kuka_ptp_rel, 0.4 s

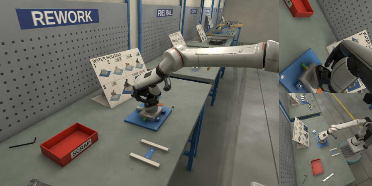R joints 8 7 93 -18 45 -34, 692 -111 979, 6 -35 -94, 98 19 0, 3, tips 24 49 155, 25 84 156, 9 61 106, -14 57 94, -30 55 85. Torso joints 327. Base. Camera 349 587 1396, 44 -79 -43, -88 -48 0

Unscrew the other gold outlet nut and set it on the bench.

PTP_REL {A1 -1.34, A2 -2.93, A3 3.41, A4 -1.37, A5 -0.38, A6 2.29}
GRIP(2.0)
SET_thumb({thumb_x 0.7, thumb_y -1.0, thumb_z -0.5})
SET_index({index_x 0.9, index_y 0.9, index_z 0.1})
SET_base({forward 0.3, left -0.3, turn_left -0.05})
